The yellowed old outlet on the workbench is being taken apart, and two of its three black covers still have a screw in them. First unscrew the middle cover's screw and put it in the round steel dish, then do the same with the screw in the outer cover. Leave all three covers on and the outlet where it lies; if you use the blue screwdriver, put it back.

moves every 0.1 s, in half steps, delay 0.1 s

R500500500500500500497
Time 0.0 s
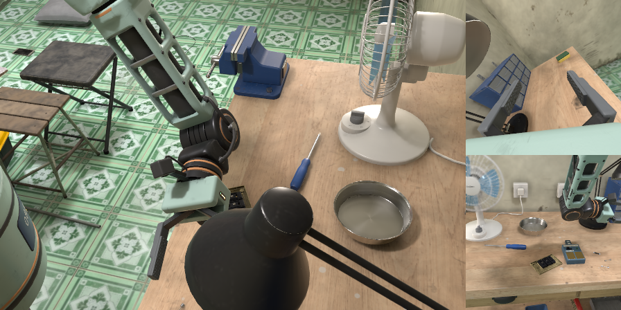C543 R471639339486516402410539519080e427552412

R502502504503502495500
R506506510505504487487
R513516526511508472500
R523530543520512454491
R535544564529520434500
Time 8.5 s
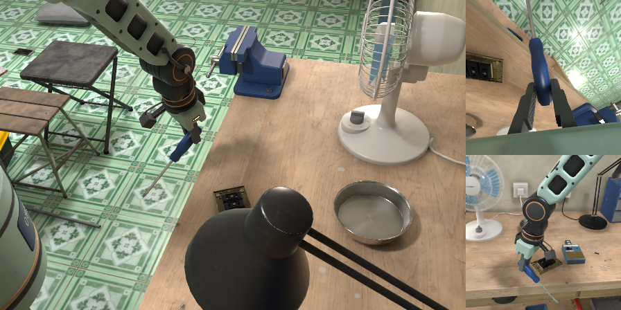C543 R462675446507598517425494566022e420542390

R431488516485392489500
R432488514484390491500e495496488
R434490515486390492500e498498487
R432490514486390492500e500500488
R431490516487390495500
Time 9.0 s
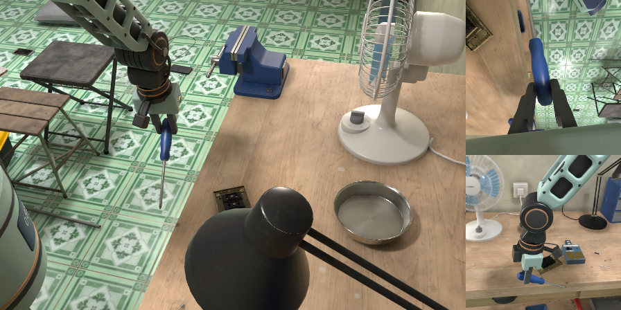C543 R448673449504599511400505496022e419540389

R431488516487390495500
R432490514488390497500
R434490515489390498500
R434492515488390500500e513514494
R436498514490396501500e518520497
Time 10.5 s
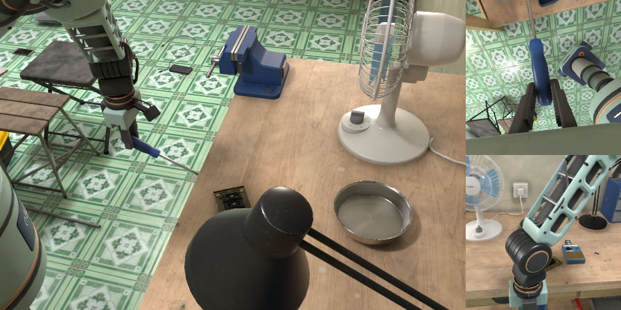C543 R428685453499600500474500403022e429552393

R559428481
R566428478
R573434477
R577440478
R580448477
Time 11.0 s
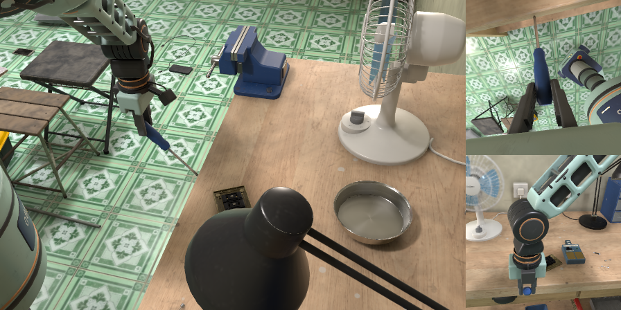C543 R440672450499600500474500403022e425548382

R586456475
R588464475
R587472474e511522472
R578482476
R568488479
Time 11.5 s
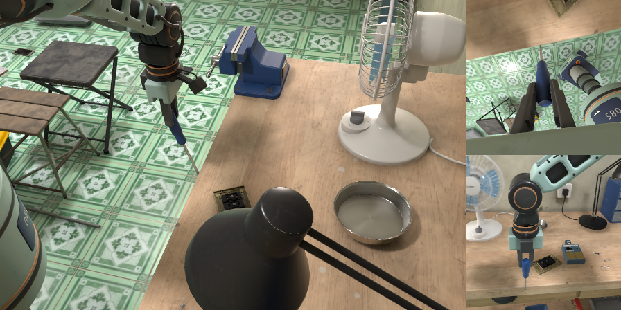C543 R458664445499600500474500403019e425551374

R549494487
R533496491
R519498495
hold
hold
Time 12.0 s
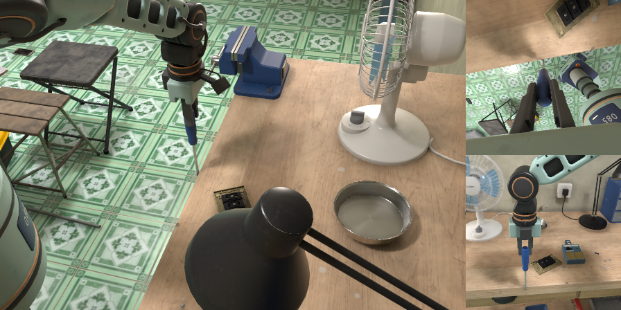C543 R466663443499600500474500403019e427553373

hold
hold
R497490501
R493480500
R493458500
R496438495
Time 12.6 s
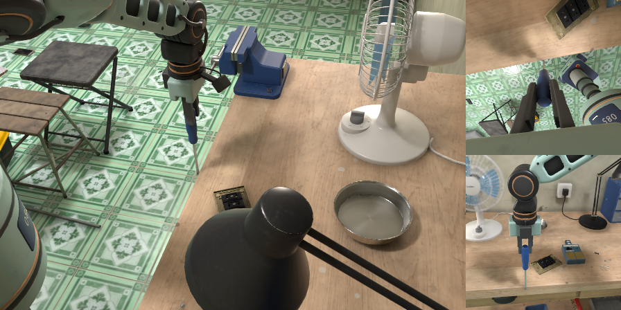C543 R466661443500600500474500403019e426552373

R513420477500502500500
R528412459500510500500
R534426448500540500500e464470475
R531450451502574501500
R521474459500606500500
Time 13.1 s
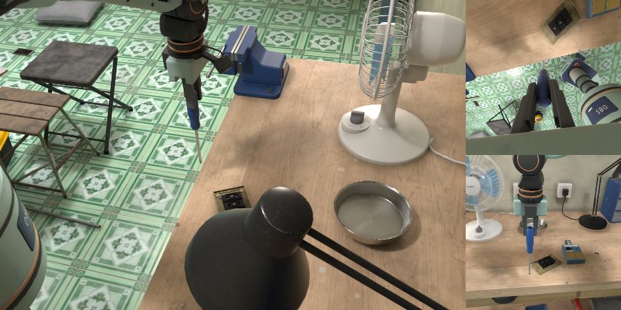C543 R469647437501600500464500407019e420545369

R515490465500626500500
R512496470500636500500
R511500472500640500500e476468534
R511500474500640500500e480472535
R510500475500640500500
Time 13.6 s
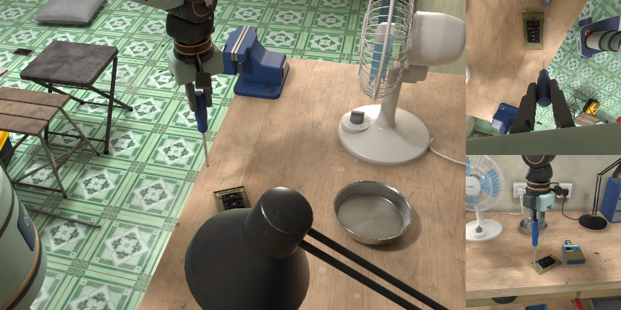C543 R473645431500600500406500467019e414538373

R509498477500642500500
R509500477500642500500
R509500477500642500500
R510500478500642500500e486484536
R510500478500642500500e489486535
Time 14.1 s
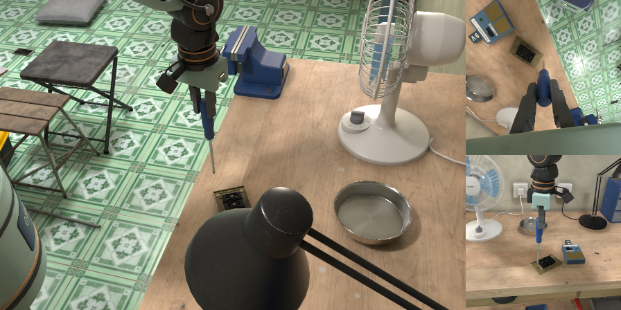C543 R475645426500600500426500567019e409533382

R512498479500642500500e490488533
R512500479500642500500e491490536
R513500482500642500500e492492537
R515500481498642499500e495494536
R515498481498642499500
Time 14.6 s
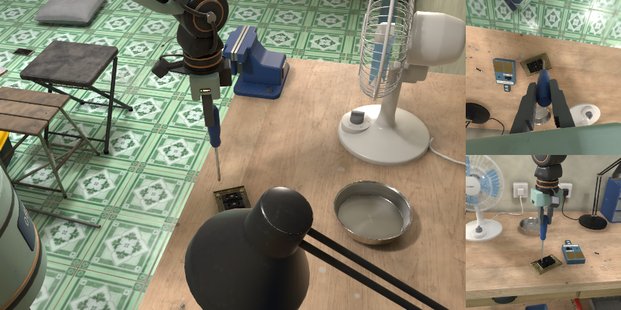C543 R477646422500600500504500600019e408531388

R516500479500642500500
R516500479500642500500
R519500479500642500500
R519500479500642500500
R520500477498642499500
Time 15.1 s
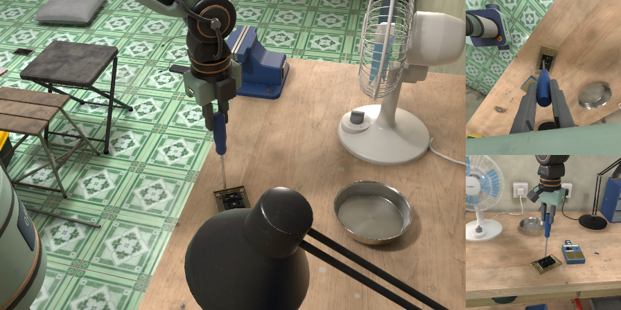C543 R481646418500600500590500544019e407530397

R518500476498638499500e505504528
R516500479498622499500
R514500483500600500500
R509500489500564500500
R504498493500534500500
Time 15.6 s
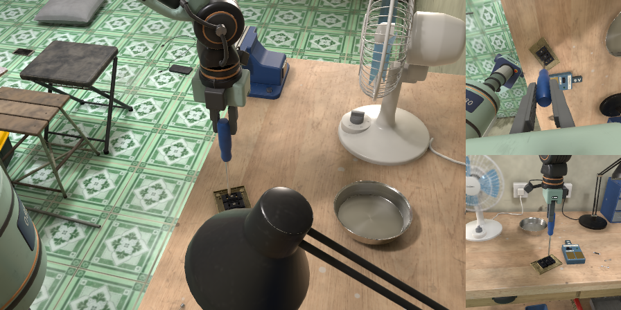C543 R484646414500600500595500467019e408531401

hold
hold
hold
hold
R505514503500508500500
R509528505500516500500
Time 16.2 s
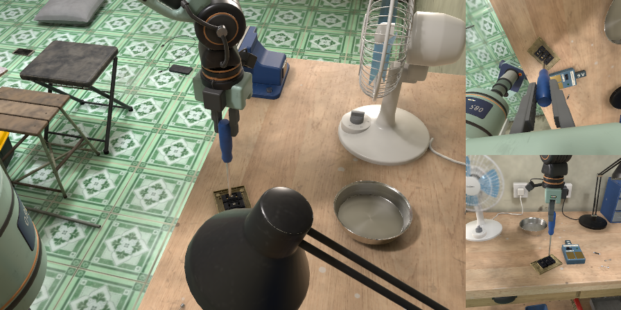C543 R485646414500600500593500462019e408531402

R510536506500524500500
R507534504500526500500
R502526501501520498500
R500520500501514498500
R500516500
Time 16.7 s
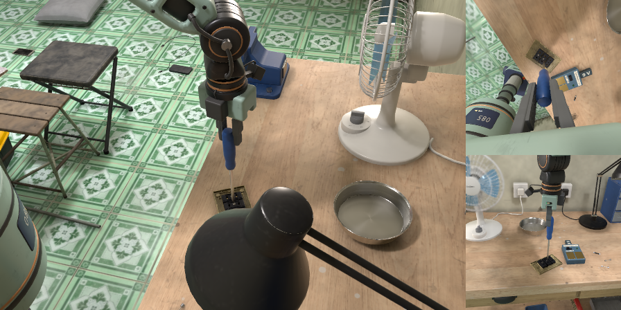C543 R486652415500600500586500449019e412534404

R499512502
R498510499
R498512499
hold
hold
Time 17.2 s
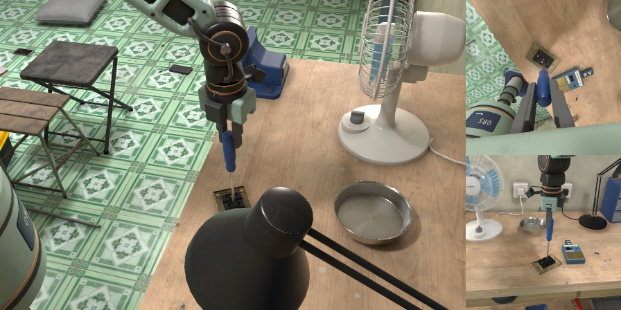C543 R486653415500600500585500447019e412535404

hold
R499504502
R499496502
hold
R499496502
R499498502
R499500502
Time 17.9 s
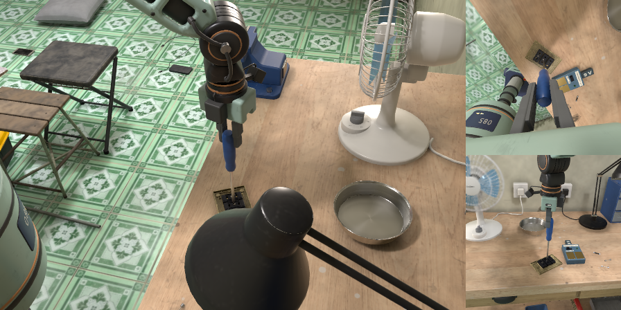C543 R486653415500600500585500447019e412535404

R498502503
R498502503
R499504502
R500508500
hold
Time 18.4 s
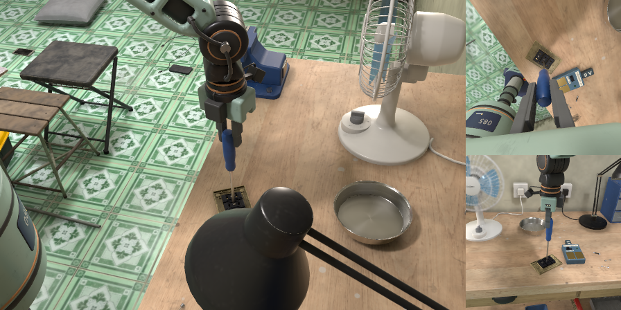C543 R486653415500600500585500447019e412535405

R499508497
hold
hold
R498502499
R500496500
hold
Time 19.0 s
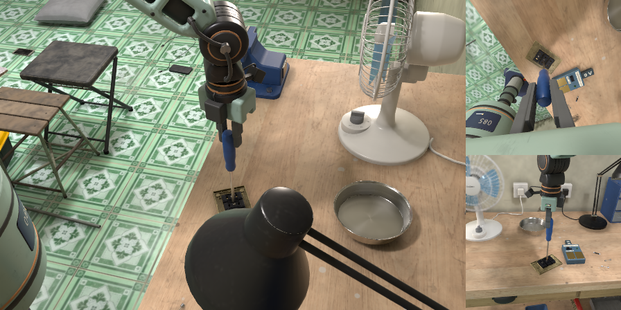C543 R486653415500600500585500448019e412535405

R499496497
R499498497
R499500497
R501502498
R501502498
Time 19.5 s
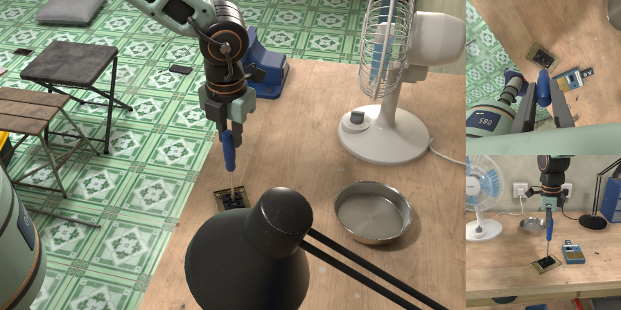C543 R486653415500600500585500448019e412535405

R501504498
R500508500
hold
hold
hold
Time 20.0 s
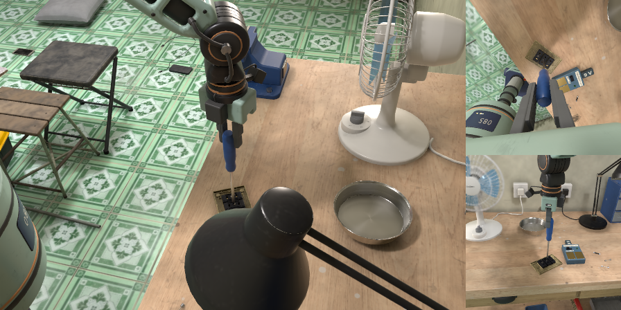C543 R486653415500600500585500448019e412535405

hold
R500502500
R500496500
R499498502
R501498503
R498500503
hold
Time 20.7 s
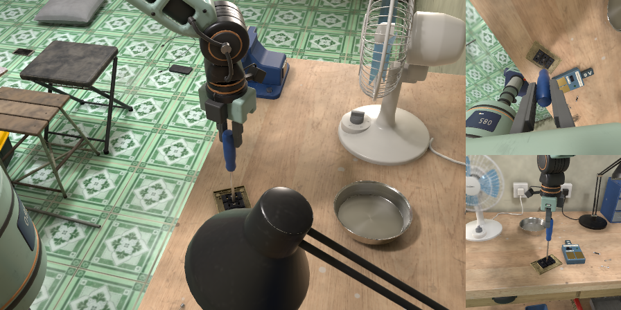C543 R486653415500600500585500448019e412535405

R496500500
R495498497
R497498494
R501498494
R505500496
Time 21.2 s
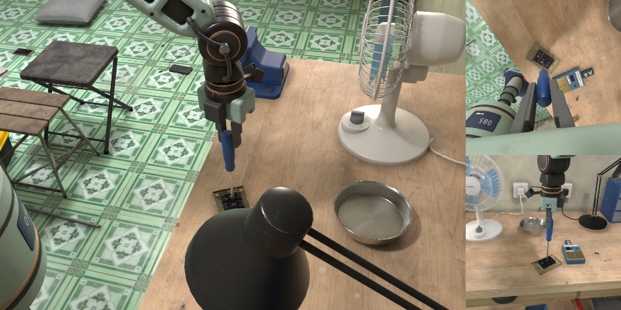C543 R486653415500600500585500448019e412535405

R505500499
R503500502
R502498504
R499498506
R497498505
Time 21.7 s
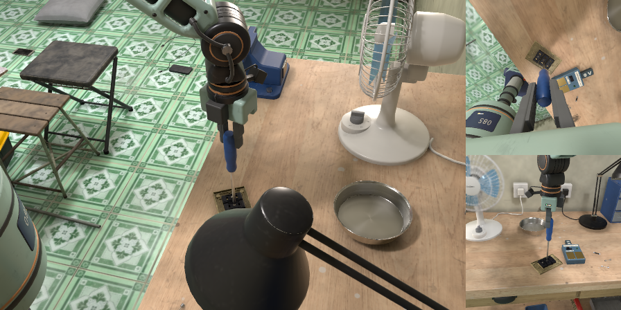C543 R487654415500600500585500448019e413535405

R496498502
R496498500
R498498496
R499500497
R499504497
